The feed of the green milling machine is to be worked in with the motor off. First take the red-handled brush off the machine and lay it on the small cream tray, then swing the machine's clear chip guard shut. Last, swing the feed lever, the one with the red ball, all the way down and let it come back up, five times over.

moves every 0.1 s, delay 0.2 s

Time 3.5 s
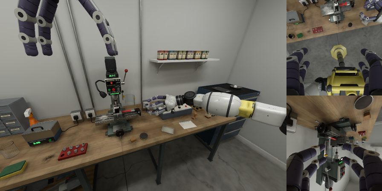C523 R513608435410534526475506403067t529453735i529546734m471546734r471454734e665566324 L443497340500600500600500510202t529617735i529383735m471383735r471617735e379455250

hold
hold
hold
R495503502
R488507505
R478512510
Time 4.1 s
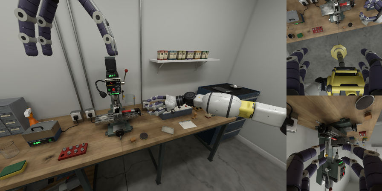C523 R512609435410534527474507404067t529453735i529546734m471546734r471454734e665567324 L443497340500600500599500510202t529617735i529383735m471383735r471617735e379455250

R471515514
R465518517
R459518520
R456512523
R456507525
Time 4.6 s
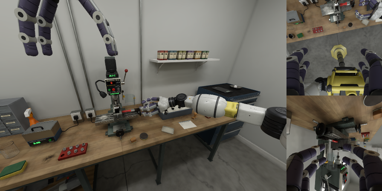C523 R496617443409534525475506403067t529453735i529546734m471546734r471454734e649573334 L443497340500600500600500510202t529617735i529383735m471383735r471617735e380455250

R458503524
R463503522
R473504518
R481507513
R488510509
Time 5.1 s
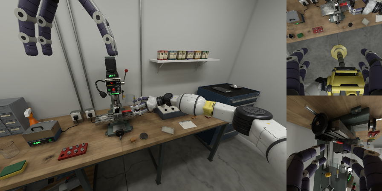C523 R476620455409534525476506403067t529453735i529546734m471547735r471454734e627577344 L443497340500600500600500510202t529617735i529383735m471383735r471617735e380455250

R491512506
R493513506
R494512504
R497507499
R501502494t500501500i500499500m500499500r500501500
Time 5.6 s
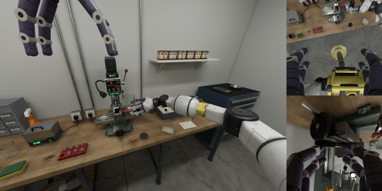C523 R470627459410534526475507403067t529453735i529546734m471547735r471454734e619581346 L443497340500600500600500510202t529617735i529383735m471383735r471617735e380455250

R503499490t500504499i500495499m500494499r500505499
R503499488500500501500t500505500i500496500m500495500r500504500
R501501486499500501500t500504499i500495499m500495499r500505499
R501502486t500509498i500487497m500487497r500513497
R499502486t500502500i500497500m500497500r500503500
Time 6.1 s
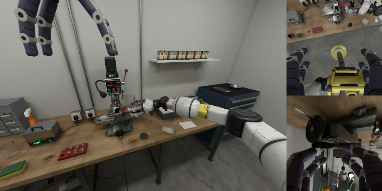C523 R471627454410533527473506404059t529458734i529542734m471542734r471458734e625581344 L443497340500600500599500510202t529617735i529383735m471383735r471617735e379455250

R499503488499500501500t500507499i500491498m500491498r500509498
R499503490t500499501i500502501m500502501r500498501
R499503492499499501500t500506499i500491499m500491499r500509499
R498502495t500512497i500482496m500482496r500518496
R499501499t500517495i500477493m500477493r500523493
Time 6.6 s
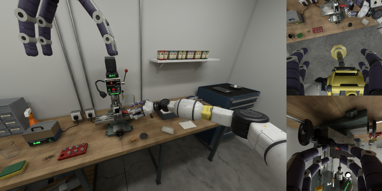C523 R471629447409533527473505404044t529464734i529534733m471534733r471466733e629581343 L443497340500600500599500510202t529617735i529383735m471383735r471617735e379455250

Rt500495502i500509503m500509503r500491503
Ri500508503m500506505r500493505
Rt500495502i500506503m500505506r500495506
Rt500502500i500497500m500499500r500501500
Rt500512497i500484495m500488495r500512495
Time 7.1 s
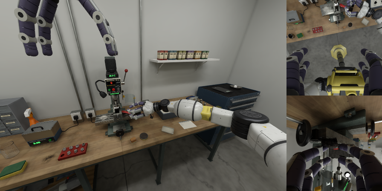C523 R470629447409532527473504404043t529464734i529533734m471526734r471473734e629582343 L443497340500600500599500510202t529617735i529383735m471383735r471617735e379455250

Rt500509500i500491500m500495500r500504500
Rt500501501i500502501m500499502r500501502
Rt500496501i500504501m500501503r500498503
Rt500503499i500496499m500498500r500501500
Rt500512496i500484495m500487494r500513494
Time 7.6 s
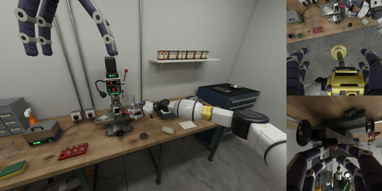C523 R470629447409532527473504404035t529469735i529529734m471521735r471478734e629582343 L443497340500600500599500510202t529617735i529383735m471383735r471617735e379455250

Rt500519494i500474491m500477490r500523490
Rt500520493i500472489m500477489r500523490
Ri500471489m500484493
Rt500519493
hold
hold
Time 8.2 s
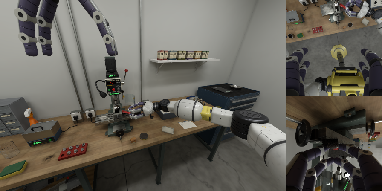C523 R470629447409532526473504404029t529472734i529526734m471510730r471490730e629582343 L443497340500600500599500510202t529617735i529383735m471383735r471617735e379455250

R501498500500500501500
R501496500500500502500
R501495500501500505500
R502496500501500506500
R503498500501500505500
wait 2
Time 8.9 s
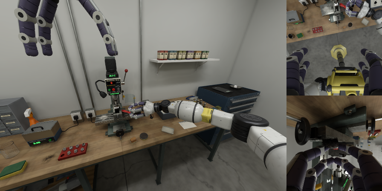C523 R471627447407527527473503404029t530472734i529526734m471510730r471490730e631588341 L443497340500600500599500510202t529617735i529383735m471383735r471617735e379455250

hold
R507501498
R515500495
R528499493e524496491
R537498489
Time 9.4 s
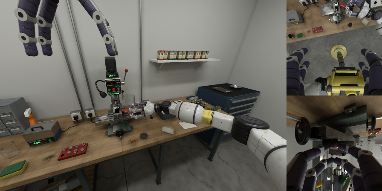C523 R473627446407525527473504404029t530472734i529526734m471510730r471490730e634589340 L443497340500600500599500510202t529617735i529383735m471383735r471617735e379455250

R547498487
R551499485
R554500486499500500500
R553501486498500498500
R551504486498501497500
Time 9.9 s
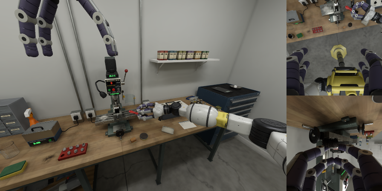C523 R496626440407525528472504404029t530472734i529526734m471510730r471490730e656588329 L443498340500600500599500510202t529617735i529383735m471383735r471617735e379455250

R552507487497503495500
R551512487496504493500
R552513488496505492500
R550514487495505492500
R551514488495505492500
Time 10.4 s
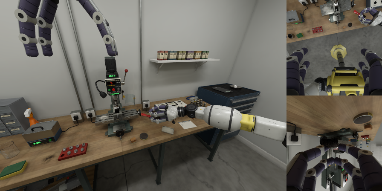C523 R524631432412534534465502406029t530472734i529526734m471510730r471490730e675578315 L443497340500600500599500510202t529617735i529383735m471383735r471617735e379455250

R551514488495505491500e522468477 Le501501500
R549515488495505491500e518469479
R540518491496504493500e514478482
R530521494497503494500e508488489
R516522497497501496500
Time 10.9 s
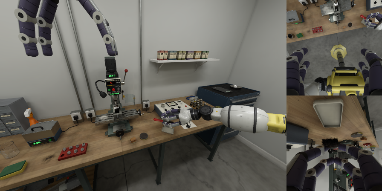C523 R551639426422547540454500411029t530472734i529526734m471510730r471490730e687565302 L443497340500600500599500510202t529617735i529383735m471383735r471617735e379455250

R505517499
R500511500
hold
hold
R500500500
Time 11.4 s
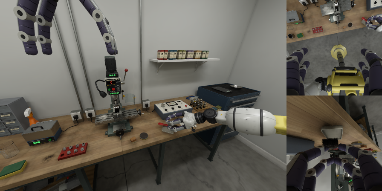C523 R557647424424551540453500412029t530472734i529526734m471510730r471490730e688565301 L443496340500600500599500510202t529617735i529383735m471383735r471617735e380455250

R500502500
R500507500
R500512500
R500513500
R500511500
